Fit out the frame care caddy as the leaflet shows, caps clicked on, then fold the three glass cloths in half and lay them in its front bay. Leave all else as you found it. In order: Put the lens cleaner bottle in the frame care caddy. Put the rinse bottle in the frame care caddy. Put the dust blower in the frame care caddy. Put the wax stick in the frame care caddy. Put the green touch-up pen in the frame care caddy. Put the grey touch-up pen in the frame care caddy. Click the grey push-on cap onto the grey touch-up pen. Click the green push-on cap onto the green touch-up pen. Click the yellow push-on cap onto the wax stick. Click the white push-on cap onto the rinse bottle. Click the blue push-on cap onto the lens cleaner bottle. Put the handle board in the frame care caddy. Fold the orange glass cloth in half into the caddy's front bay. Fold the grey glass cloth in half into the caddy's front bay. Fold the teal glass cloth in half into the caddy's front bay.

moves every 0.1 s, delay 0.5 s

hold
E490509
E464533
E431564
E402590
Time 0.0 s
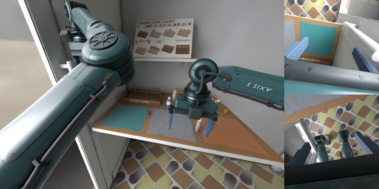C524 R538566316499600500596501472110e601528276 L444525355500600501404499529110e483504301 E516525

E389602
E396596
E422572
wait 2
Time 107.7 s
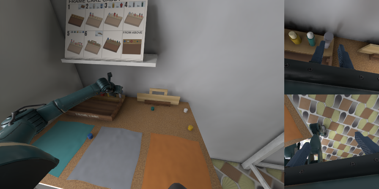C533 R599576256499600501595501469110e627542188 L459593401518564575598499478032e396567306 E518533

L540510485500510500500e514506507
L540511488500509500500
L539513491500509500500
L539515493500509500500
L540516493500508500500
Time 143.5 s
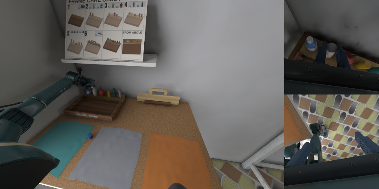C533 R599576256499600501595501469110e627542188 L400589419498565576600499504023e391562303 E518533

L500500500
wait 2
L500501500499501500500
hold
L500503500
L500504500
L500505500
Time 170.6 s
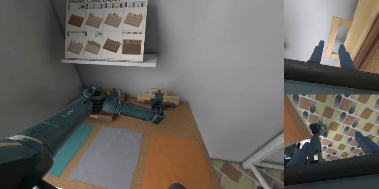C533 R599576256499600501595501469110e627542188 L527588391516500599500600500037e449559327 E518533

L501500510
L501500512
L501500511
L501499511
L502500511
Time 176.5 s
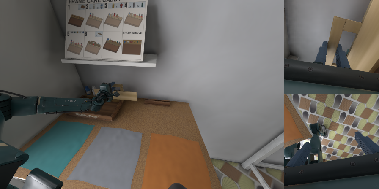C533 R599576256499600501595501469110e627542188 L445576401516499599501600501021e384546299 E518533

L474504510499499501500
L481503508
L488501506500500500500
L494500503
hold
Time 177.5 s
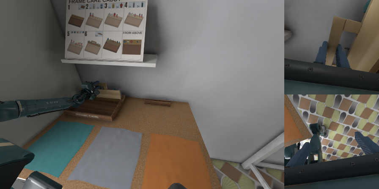C533 R599576256499600501595501469110e627542188 L418578409516500599500600500021e380547292 E518533

L499501501
L500502500
L500502500
L500502500
L500502500
L500502500
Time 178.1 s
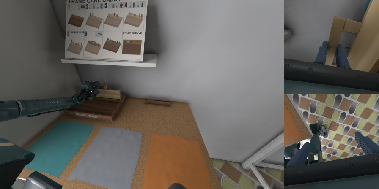C533 R599576256499600501595501469110e627542188 L417578409516500599500600500021e380547293 E518533

L500502500
L500502500
hold
hold
hold
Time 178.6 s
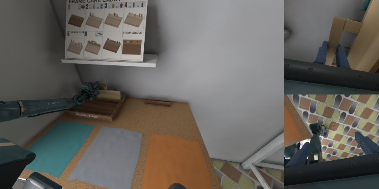C533 R599576256499600501595501469110e627542188 L417580409516500599500600500021e380547293 E518533

L501499499
L500499498
L499500498
L499503499
L500505500
L500505500
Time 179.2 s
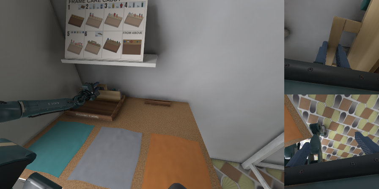C533 R599576256499600501595501469110e627542188 L417580409516500599500600500021e380547293 E518533

L500507500
L500500500
hold
hold
hold
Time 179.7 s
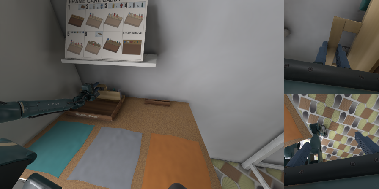C533 R599576256499600501595501469110e627542188 L417581409516499599501600501021e381548293 E518533

L500500500
hold
hold
L500499499
L500499499500501500500
hold
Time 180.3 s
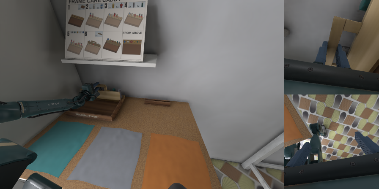C533 R599576256499600501595501469110e627542188 L417581409516500599500600500021e380547293 E518533

L500501499
L500502499
L500504499
L500504500
L500504500
L500504500
L500504500
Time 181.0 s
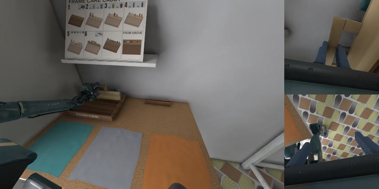C533 R599576256499600501595501469110e627542188 L417581409517499599501600500021e380548293 E518533

L500503500
L501503499
L501504499
L500504500
L500504500
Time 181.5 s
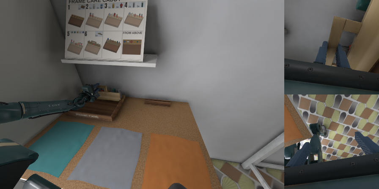C533 R599576256499600501595501469110e627542188 L417583409517500599500600500021e381548294 E518533

L500504500
L500504500
L500503500
L500503499
L500504499
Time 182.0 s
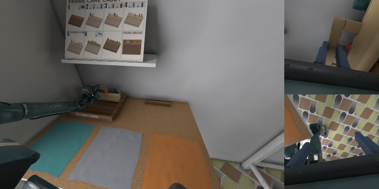C533 R599576256499600501595501469110e627542188 L417585409517500599500600500021e381549294 E518533

L500504500
L500500500
hold
hold
hold
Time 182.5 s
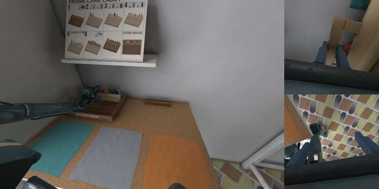C533 R599576256499600501595501469110e627542188 L417587409517499599500600501021e382549295 E518533

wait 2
L500501500
L500502500
L500503500
L500504500
L500505500
L500506500
hold
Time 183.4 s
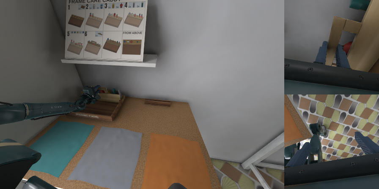C533 R599576256499600501595501469110e627542188 L417587409517499599500600501021e382549295 E518533

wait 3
L500504500
L500503500
L500501500
L500500500
hold
hold
L500500500500500500515
hold
hold
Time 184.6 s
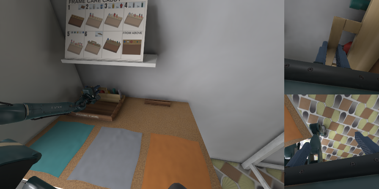C533 R599576256499600501595501469110e627542188 L417587409517499599500600501021e382549295 E518533

hold
hold
hold
L499500496
L498500491
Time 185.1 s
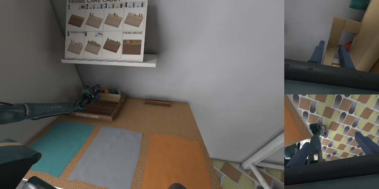C533 R599576256499600501595501469110e627542188 L417587409517499599500600500036e382549295 E518533

L497500486
L498500483
L497500481
L497500481
L497500483
L498500486
L499500490
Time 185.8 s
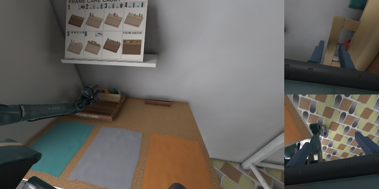C533 R599576256499600501595501469110e627542188 L416587404517499599500600500036e379548290 E518533

L499500493
hold
hold
hold
B498498501
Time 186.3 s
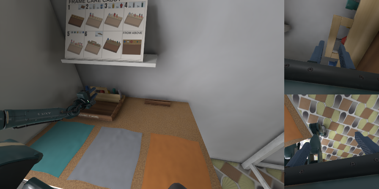C533 R599576256499600501595501469110e627542188 L415587395517500599500600500036e375547284 E518533

B492493504
B482486507
B473480511
B466474514
B462469517
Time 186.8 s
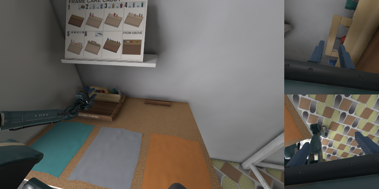C533 R599576256499600501595501469110e627542188 L414587394517500599500600500036e375547283 E518533

B459466518
B458466518
B459467517
B463470516
B468475514
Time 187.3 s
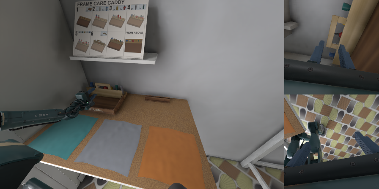C533 R600576256499600500595501469110e627542188 L415587394517500599500600500036e375547283 E518533

B475481511
L500501500 B483487507
hold
hold
hold
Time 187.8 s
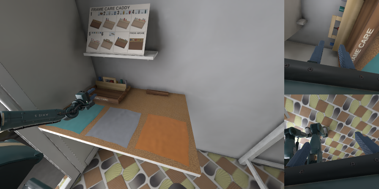C533 R599576256499600501595501469110e627542188 L414586394517499599500600501036e375547283 E518533

hold
hold
hold
hold
R500499500 L500499500
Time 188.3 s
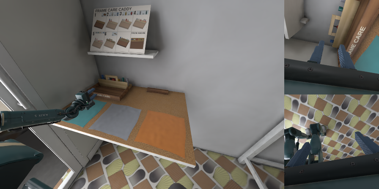C533 R599576256499600501595501469110e627542188 L415587394517500599500600500036e375547283 E518533

R500495500e500495500 L500495500e500495500
R500489500e500488500 L500489500e500488500
R500483500e500482500 L500483500e500482500
R500478500e500479501 L500478500e500479499
R500473500e501478502 L500473500e499478497
R500475500e500479501 L500475500e499478498
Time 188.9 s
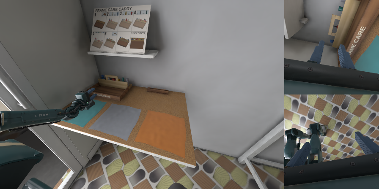C533 R599576256499600501595501469110e627542188 L415587394517500599500600500036e375547283 E518533

R500478500e500479501 L500478500e500478499
R500479500e500478500 L500479500e500478500
R500479500e500478500 L500479500e500478500
R500478500e500478500 L500478500e500478500
R500478500e500478500 L500479500e500478500
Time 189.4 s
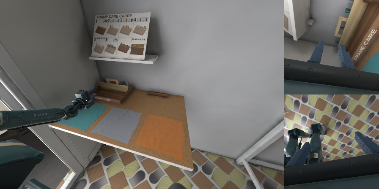C533 R599574256499600501595501469110e627542189 L415585394517500599500600500036e375547282 E518533

R500479500e500478500 L500479500e500478500
R500478500e500478500 L500478500e500478500
R500478500e500478500 L500478500e500478500
R500479500e500478499 L500479500e500478500
R500482500e499479498 L500482500e501479502
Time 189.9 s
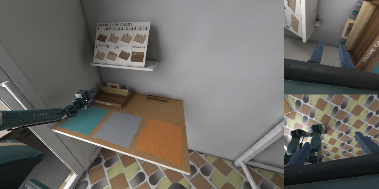C533 R599575256499600501595501469110e627542189 L415585394517500599500600500036e375547282 E518533

R500487500e499481497 L500487500e501482503
R500493500 L500493500e501490502
hold
R500500500
hold
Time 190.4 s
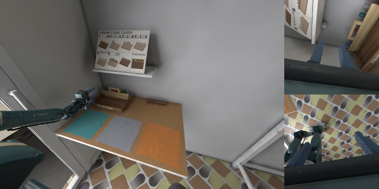C533 R599575256499600501595501469110e627543189 L415586394517500599500600500036e375547283 E518533

hold
hold
hold
L502499501500500498500
L503497503500500495500
L505496505500500492500
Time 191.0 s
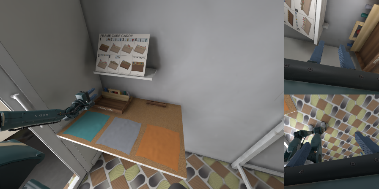C533 R599576256499600501595501469110e627542188 L414587394517500599500600500036e375547283 E518533

L507495506501499489500
L509493507501499486500
L512492508500500483500
L513491510500500480500
L515491510501500477500
L517490511501500473500
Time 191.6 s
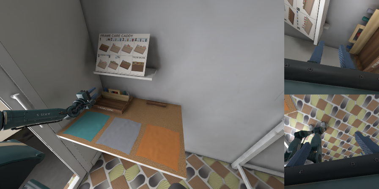C533 R599576256499600501595501469110e627542188 L417585396516497599512599501036e376548285 E518533

L518491511500500471500
L519491511500500468500
L520491511500500465500
L521492511500500463500
L522494510500500461500
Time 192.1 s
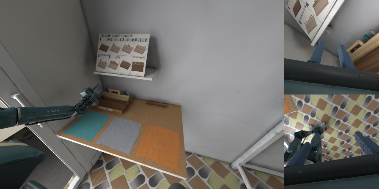C533 R599576256499600501595501469110e627542188 L424581401513490599550587502036e380550292 E518533

L522495509501501457500
L522498508500501455500
L522501507500500454500
L522504506500499452500
L521508504500498450500
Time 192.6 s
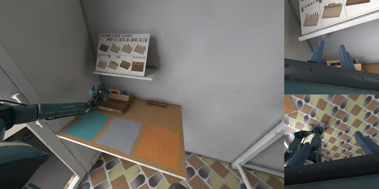C533 R599576256499600501595501469110e627542188 L435576407504483599593537502036e387555301 E518533

L521511502500498449500
L521515500500496449500e525519511
L521519498499494448500e526518510
L522522496499493447500e527520508
L521526493499491448500e527521505
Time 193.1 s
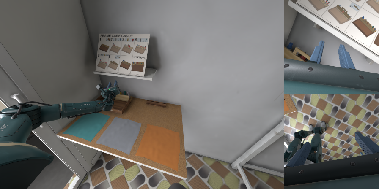C533 R599576256499600501595501469110e627542188 L447578410489486598587450503036e398564309 E518533

L521529490499488449500e527521503
L522532487499486450500e528521502
L522534484498484451500e528521500
L523535480497482453500e527520498
L523536477497479456500e528519497
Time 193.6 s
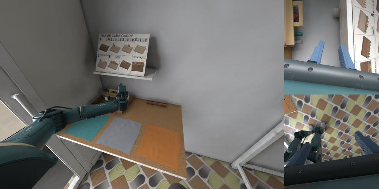C533 R599576256499600501595501469110e627542188 L459589409472507596506401509036e413575314 E518533

L524537474496477458500e528519495
L525535472495476461500e526517493
L525534470494475464500e525516492
L525532468493475468500e524515491
L525531466492474471500e524515491
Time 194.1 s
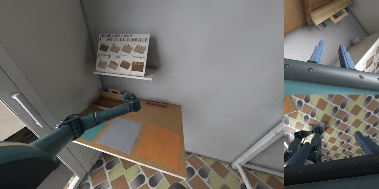C533 R599576256499600501595501469110e627542188 L471607399463541583425434498036e428586313 E518533

L524528466491474474500e522513490
L523524466491474477500e521512490
L523521466491475480500e519510490
L522519467491477483500e518510490
L520516469491479486500e517508490
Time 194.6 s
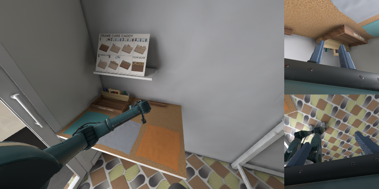C533 R599576256499600501595501469110e627542188 L485626382466573559409489460036e441595309 E518533

L518514471490480489500e515506491
L516511473491482491500e513506492
L514509476492484492500e511506492
L512506479493487494500e509504492
L510505483494489495500e508503494
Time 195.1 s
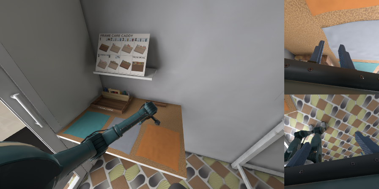C533 R599576256499600501595501469110e627542188 L497637364475592531436508424036e451601303 E518533

L508504486495491497500e506503495
L506503490496494498500e505502497
L504501494498496498500
hold
L500500499
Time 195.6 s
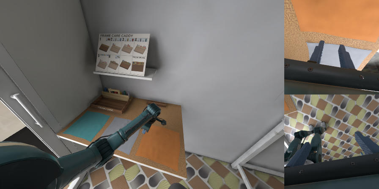C533 R599576256499600501595501469110e627542188 L504641351482598511460503408036e457603299 E518533

hold
L500500500
hold
hold
R497501503501501502500
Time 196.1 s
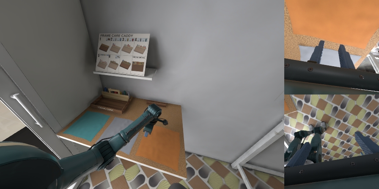C533 R599576256499600501595501469110e627542188 L506642348484599506467500406036e458604298 E518533

R492502506501502505500
R486503510502504507500
R480503514503506510500
R474503517502508514500
R469502520502510517500
R464501523502512520500
R460498526500515524500
R457494529498518527500
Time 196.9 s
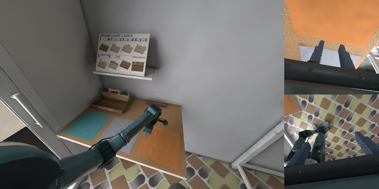C533 R595577259491600503593509465110e628542190 L506642348484599506467500406036e458604298 E518533

R455491531496521529500
R455487533493523532500
R457483536489525534500
R461480540485528536500
R467479543481529538500
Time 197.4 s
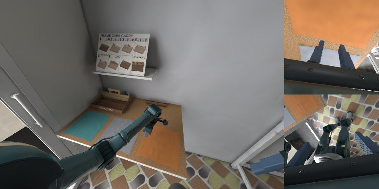C533 R576577271457590510573541446110e630542199 L506642348484598506467500406036e458604298 E518533

R475481546478530539500
R484484550474531539500
R492490553471531539500
R500498554470532538500
R507508552468532538500
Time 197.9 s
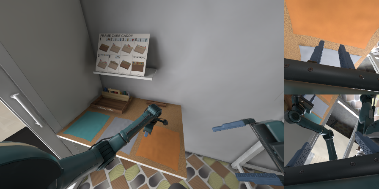C533 R553569290420554525508552415110e632545211 L506642348484598506467500406036e458604298 E518533

R513518549468531537500
R518529545467530535500
R520538539468530533500
R521545531469529531500
R521551523471528528500e493519513
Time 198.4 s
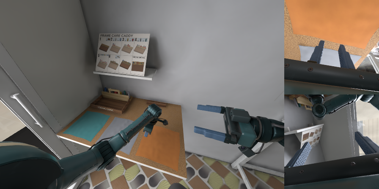C533 R548564318419515557441485420110e631552223 L506642348484598506467500406036e458604298 E518533

R519553515473527525500
R517552508475526521500
R514551501477523518500
R511546497480521515500e493511509
R509541494482518512500
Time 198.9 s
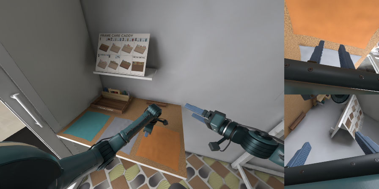C533 R557583339451517586448416487110e628563232 L506642348484599506467500406036e458604298 E518533

R506534493485515509500
R504528492489512507500
R503519494492509505500
R502512496495505503500
R501505498498502501500
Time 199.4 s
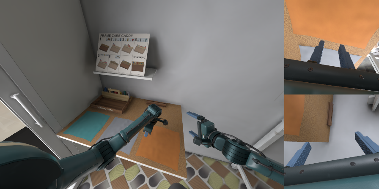C533 R565610341480542588487409540110e624571237 L506642348484599506467500406036e458604298 E518533

hold
hold
R498502500497501501460 L500500500500500500519
R497505500493502501460
R495508499490502502460
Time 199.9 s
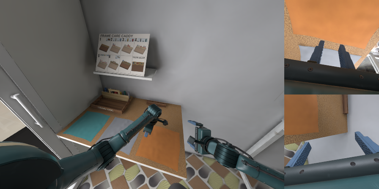C533 R567621338489555583504417556110e622574238 L506642348484599506467500406036e458604298 E518533

R493510498487503503460
R492511498486504503466
R492511498485504503500e494494520
R493511498485503503500e494493520
R492511497485503503500e493494519
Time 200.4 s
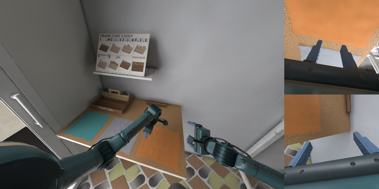C533 R566623338490560579507421561094e621573241 L506642348484599506467500406055e458604298 E518533

R492511497485504503500
R492510497486504503500
R492510497486503503500
R492510497486503503500
R491511497486504503500
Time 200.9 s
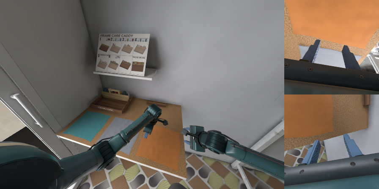C533 R562628337490579561516441579056e618570251 L506642348484598506467500406055e458604298 E518533

R490512497485504503500
R490513497485504503500 L500503500
R491513498486503502500 L500507500
R493514497486503502500 L500511500
R494514497486503503500 L500513501
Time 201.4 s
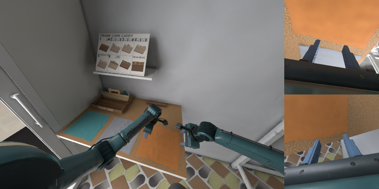C533 R557634335489592538524465591056e613570260 L506642348484598506467500406055e458604298 E518533

R496514497490503502500 L500515501
R497514499495502501500 L500515500
R499517499 L500513500
R500520500 L500510500
R500517500 L500507500499500501500
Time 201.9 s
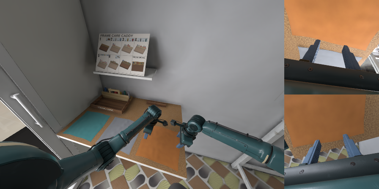C533 R552642333485598513531492595056e604573268 L506645348484598506467500406055e458604297 E518533

R500512500 L500505500
L500502501500500500500
R500502500
hold
R500500500
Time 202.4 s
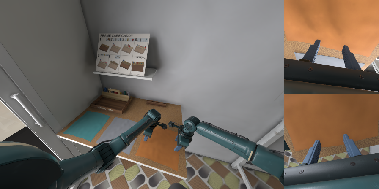C533 R551651333484598506533500594056e600577269 L506652348484598506467500406055e459605296 E518533

hold
hold
hold
R500499501
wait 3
R500502500 L500502500
R500505500 L500505499
